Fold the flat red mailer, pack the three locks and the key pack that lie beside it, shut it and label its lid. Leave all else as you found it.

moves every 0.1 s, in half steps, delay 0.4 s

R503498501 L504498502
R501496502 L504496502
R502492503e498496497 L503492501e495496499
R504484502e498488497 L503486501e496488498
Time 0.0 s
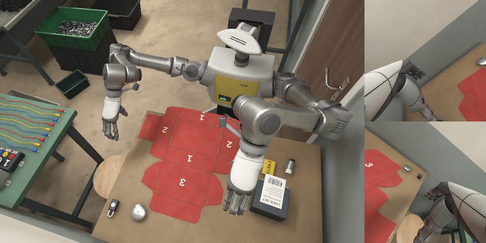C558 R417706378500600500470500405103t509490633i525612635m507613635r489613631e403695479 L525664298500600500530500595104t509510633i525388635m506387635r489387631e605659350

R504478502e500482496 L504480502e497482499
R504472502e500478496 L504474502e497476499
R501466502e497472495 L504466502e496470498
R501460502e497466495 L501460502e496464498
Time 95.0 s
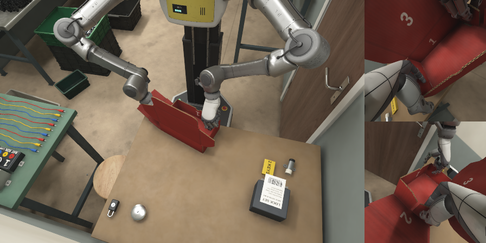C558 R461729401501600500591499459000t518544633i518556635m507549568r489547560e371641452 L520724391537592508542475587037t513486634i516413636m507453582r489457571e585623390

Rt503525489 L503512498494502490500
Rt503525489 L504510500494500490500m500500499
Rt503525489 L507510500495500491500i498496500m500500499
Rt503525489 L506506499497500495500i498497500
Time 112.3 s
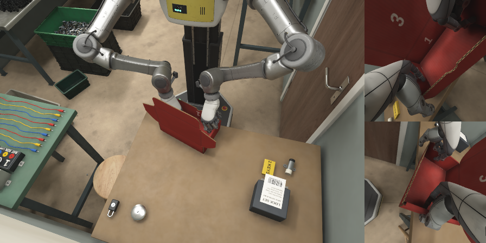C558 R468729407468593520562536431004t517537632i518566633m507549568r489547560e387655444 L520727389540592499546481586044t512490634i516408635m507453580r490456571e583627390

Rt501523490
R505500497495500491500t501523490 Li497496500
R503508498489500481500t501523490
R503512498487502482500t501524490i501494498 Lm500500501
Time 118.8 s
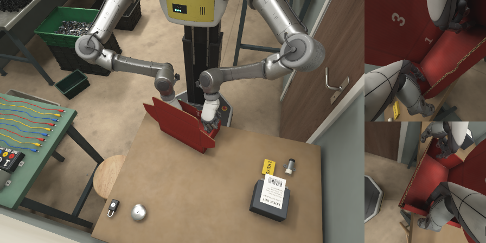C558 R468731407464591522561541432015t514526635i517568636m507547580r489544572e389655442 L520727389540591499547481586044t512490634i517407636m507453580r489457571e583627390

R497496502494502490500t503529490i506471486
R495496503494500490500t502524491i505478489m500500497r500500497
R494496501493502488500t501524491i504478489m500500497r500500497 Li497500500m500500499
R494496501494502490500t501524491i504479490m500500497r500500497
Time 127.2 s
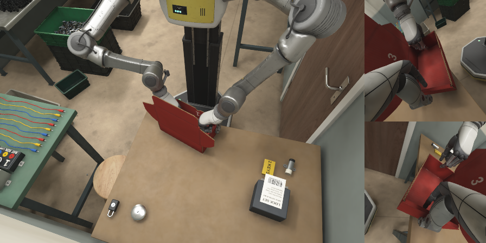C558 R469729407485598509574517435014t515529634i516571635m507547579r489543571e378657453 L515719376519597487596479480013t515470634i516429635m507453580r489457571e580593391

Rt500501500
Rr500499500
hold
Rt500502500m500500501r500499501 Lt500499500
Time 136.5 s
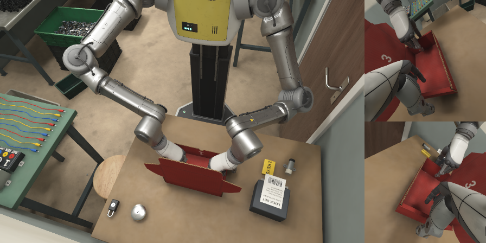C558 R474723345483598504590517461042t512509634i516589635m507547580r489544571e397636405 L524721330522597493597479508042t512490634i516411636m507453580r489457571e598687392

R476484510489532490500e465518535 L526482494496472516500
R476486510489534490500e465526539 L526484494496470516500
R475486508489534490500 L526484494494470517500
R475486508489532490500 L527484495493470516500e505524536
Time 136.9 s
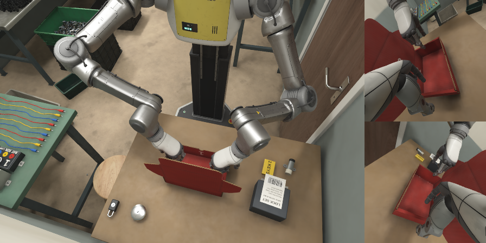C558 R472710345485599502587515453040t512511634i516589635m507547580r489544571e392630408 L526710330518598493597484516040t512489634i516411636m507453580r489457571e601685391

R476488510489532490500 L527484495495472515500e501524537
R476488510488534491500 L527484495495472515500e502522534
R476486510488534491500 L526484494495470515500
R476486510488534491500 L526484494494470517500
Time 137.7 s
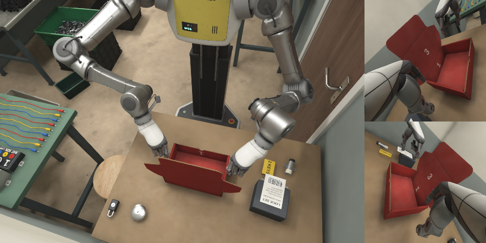C558 R462704347498600490554493416040t512512634i516589635m507547580r489544571e378645426 L537703326496599489581510558040t512488634i516411636m507453580r489457571e606694407

R480488510489530493500 L512492500497486507500
R484490508491526493500
R489494504495516496500e502514508
R495498503497506499500e501502502
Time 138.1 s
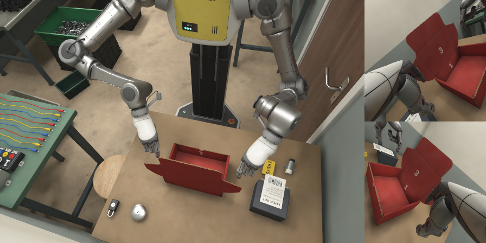C558 R457701349502598483530483406040t512512634i516589635m507547580r489544571e377654435 L543699324487598483565521573040t512488634i516411636m507453580r489457571e605699415

hold
hold
hold
hold
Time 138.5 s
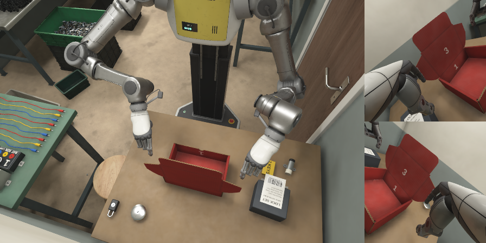C558 R453699349503597476511476404040t512512634i516589635m507547580r489544571e377660439 L544699324485597481559524577040t512488634i516411636m507453580r489457571e604701417

hold
R500496504
R500496507
L500498504
hold
L501498502
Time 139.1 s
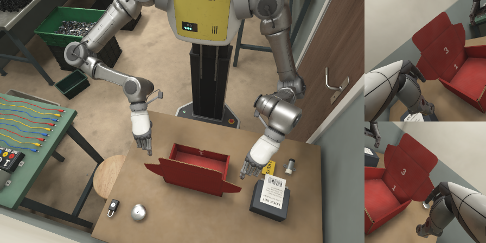C558 R453699349503597476511475404040t512512634i516589635m507547580r489544571e377660440 L544699324485597481560524577040t512488634i516411636m507453580r489457571e604700417

hold
R501496502 L501496502
Re498500492 Le497508490
Re497506490 Le498516485
Re497512490 Le499520479
Re497512490 Le499518479
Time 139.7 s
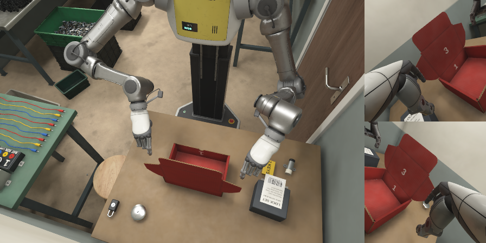C558 R453698350503597476511475404040t512512634i516589635m507547580r489544571e377660440 L544699324485597481560524577040t512488634i516411636m507453580r489457571e604700417

R499498503e497510490 L499498503e500516484
Re499506494 Le500510488
hold
L501498502
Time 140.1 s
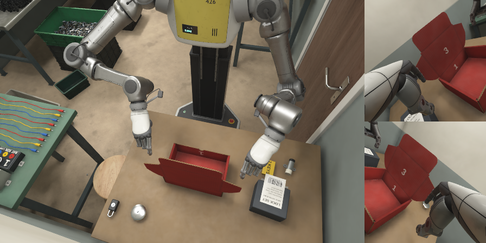C558 R453698350503597475511475404040t512512634i516589635m507547580r489544571e376661439 L544698324485597481560524577040t512488634i516411636m507453580r489457571e604703415

hold
R501500502
hold
Le487506498
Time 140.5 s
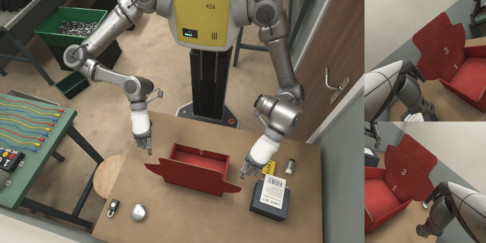C558 R453698350503597476511475404040t512512634i516589635m507547580r489544571e375663438 L544698324485597481560524577040t512488634i516411636m507453580r489457571e605706413

Le454522502
Le423532504
Le412532504
Le408526502
Le406520498
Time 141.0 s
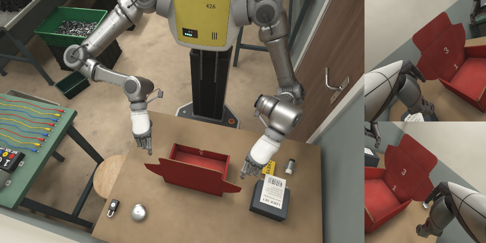C558 R453698350503597476511475404040t512512634i516589635m507547580r489544571e376663438 L544698324485597481560524577040t512488634i516411636m507453580r489457571e604706413

Le407512497
Le432506496
hold
hold
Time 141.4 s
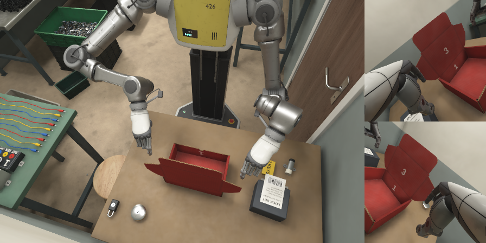C558 R453698350503597476511475404040t512512634i516589635m507547580r489544571e376663438 L544699324485597481560525577040t512488634i516411636m507453580r489457571e586713414

hold
R501498502 L511504507501510497500t499504500i500496500e534496498
L519510512502520496500t499507500i500492500e569492498
L528516516501528495500e573488498
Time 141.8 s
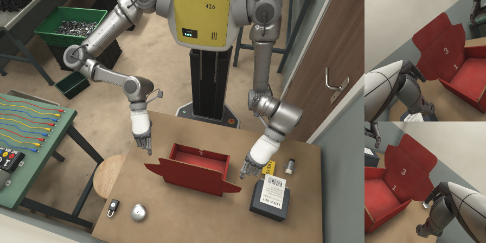C558 R452698350503597476511475404040t512512634i516589635m507547580r489544571e376663438 L544698324485597481559524577040t512488634i516411636m507453580r489457571e572715414

L534518517501534495500e562486498
L535520519503538493500e554486496
L533520520503538493500
L532518518503536493500
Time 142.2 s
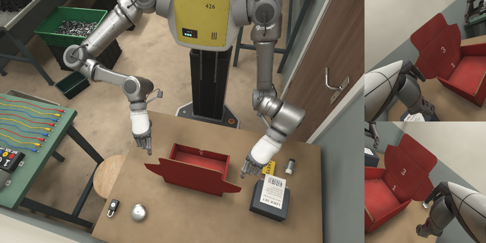C558 R452698350503597475511475404040t512512634i516589635m507547580r489544571e375663438 L546700325486597483565522572045t512492634i516407636m507453580r489457571e580714414

L532518518503536493500
L535520519503536493500e568470492
L535520519502536492500e570466493
L535520519504536491500e561464489
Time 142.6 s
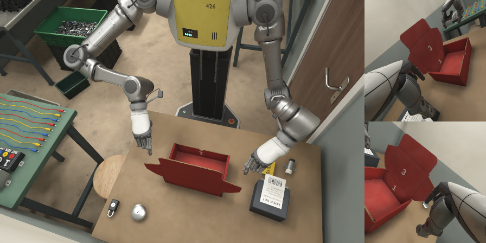C558 R453698350503597476511475404040t512512634i516589635m507547580r489544571e375663438 L553704329487598488584517552051t511495634i516403636m507453580r489457571e592711414

L530518519505536492500e563458488
L530518519503536493500e563456488
L532520518503536493500e560452487
L532520518503536493500e546458487
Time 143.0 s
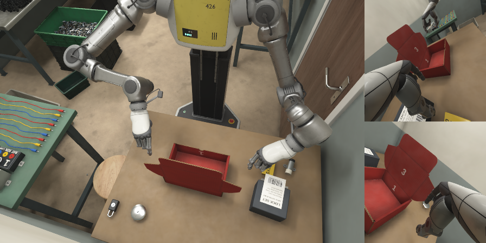C558 R453698350503597475511475404040t512512634i516589635m507547580r489544571e375663438 L560709333490599493596511527051t511495634i516403636m507453580r489457571e606706413

L530518519503534493500e537460485
L525514518503530493500e536460486
L520510514501522495500e522470487
L510506508501512497500
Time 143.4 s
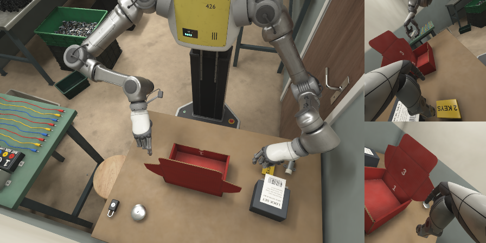C558 R453698350503597476511475404040t512512634i516589635m507547580r489544571e375663438 L567714337495600497600505500051t511495634i516403636m507453580r489457571e620696412

L502500503
hold
hold
hold
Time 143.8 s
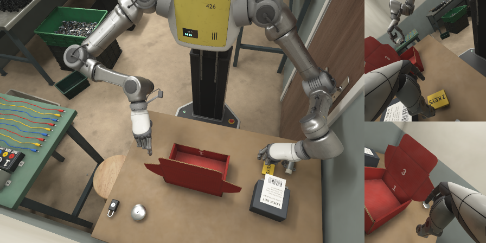C558 R453698350503597476511475404040t512512634i516589635m507547580r489544571e375663438 L573718340499600500597501478051t511495634i516403636m507453580r489457571e627688410

Le473524498
Le448546499
Le437550496
Le431546494
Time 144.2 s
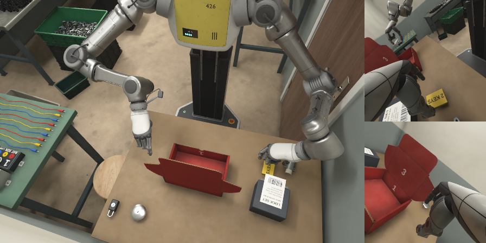C558 R453698350503597476511475404040t512512634i516589635m507547580r489544571e375663438 L574718341500600500597500476051t511495634i516403636m507453580r489457571e627688410

Le435538492
hold
hold
L499498503
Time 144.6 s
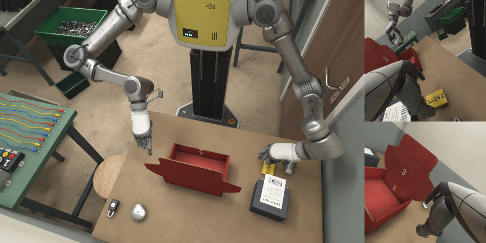C558 R453698350503597476511475404040t512512634i516589635m507547580r489544571e375663438 L574718341499600500597501476051t511495634i516403636m507453580r489457571e619696410

hold
hold
hold
Lt500502500i501497500m499500505
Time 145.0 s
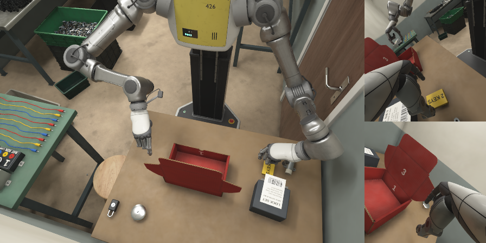C558 R453698350503597476511475404040t512512634i516589635m507547580r489544571e375663438 L574718341499600500597501476051t511495634i516403636m507453580r489457571e611701409

Lt499507500i504492500m498496523
Lt498512500i506488500m498472546
Lt498512499i506492500m500446548
Lt499508499i502493499m501446530
Li504497499m501464509
Lm501480500
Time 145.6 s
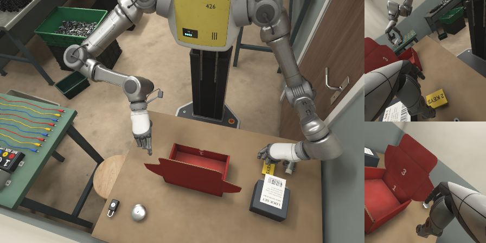C558 R453698350503597476511475404040t512512634i516589635m507547580r489544571e375663438 L574718341500600500597500476058t510500634i518397636m505453595r489457571e611701409

hold
hold
L502516499500504500500t501496501i500504501m500504500e507494496
L502532496500508500500t501493501i500508501e521486497
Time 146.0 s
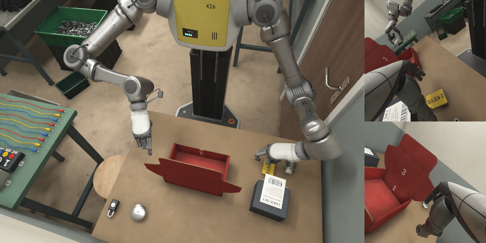C558 R453698350503597476511475404040t512512634i516589635m507547580r489544571e375663438 L574718341500600500597500476102t509510633i524388635m506396635r489457571e611701409

L504542495500510500500m500506500e527480498
L506544494500508500500t501496500m500505500e527480498
L503542498t501497500i500504500m500505500e525482499
L500536500498502501500t501497500i500504500m500505501e523484500
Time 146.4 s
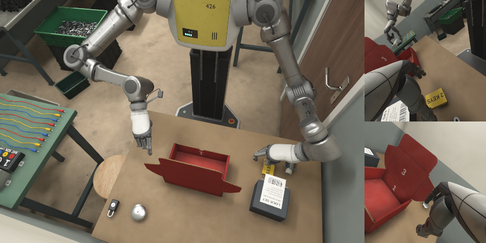C558 R453698350503597476511475404040t512512634i516589635m507547580r489544571e375663438 L574721340500600500597500474101t509508634i526390635m507390635r489457571e612700409

L501532502t501496500m500505500e523482500
L499528503i500504500m500505500e521484499
L499516503t501497500i500504500m500505500e511490498
Lt501496500m500505500
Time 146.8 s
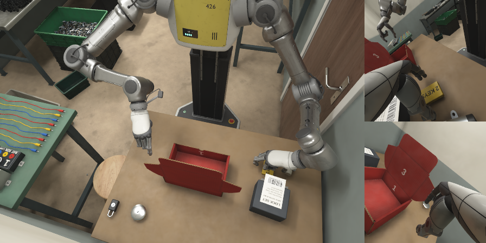C558 R453698350503597476511475404040t512512634i516589635m507547580r489544571e375663438 L575730339500600501595500469088t510501634i526398636m507397635r489457571e618696409

Li500504500m500505500
Lt501496500i500504500m500505500
Lt501496500i500504500m500505500
Lt501496500i500504500m500505500
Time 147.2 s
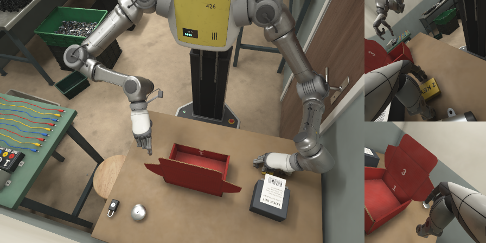C558 R453698350503597475511475404040t512512634i516589635m507547580r489544571e375663438 L575735339499600500595501469079t511497634i526403636m506401635r489457571e622693410

L499500503t501496500i500504500m500505500
Lt501495500i500504500m500505500
Li500504500m500505500
Lt501495500i500504500m500505500
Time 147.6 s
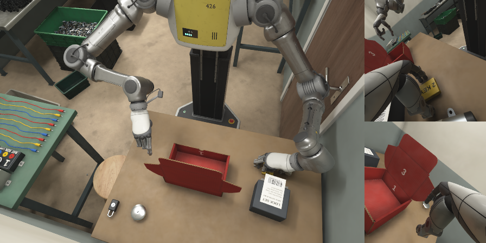C558 R453698350503597476511475404040t512512634i516589635m507547580r489544571e375663438 L575735339499600500595501469071t511494634i526407636m506407635r489457571e622693410

Lt501495500i500504500m500505500
Lt501495500i500505500m500505500
Lt501495500i500505500m500505500
Lt501495500i500505500m500505500
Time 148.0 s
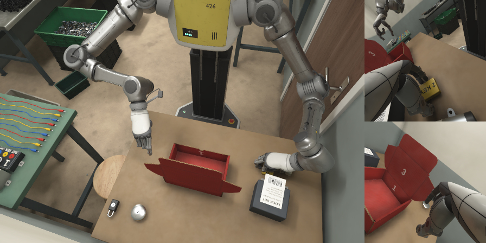C558 R453698350503597476511475404040t512512634i516589635m507547580r489544571e375663438 L575735339499600500595501469063t512491634i526410636m506413635r489457571e622693410

Lt501495500i500505500m500504500
Lt501495500i500505500m500505500
Lt501495500i500505500m500504500
Li500506499m500504500
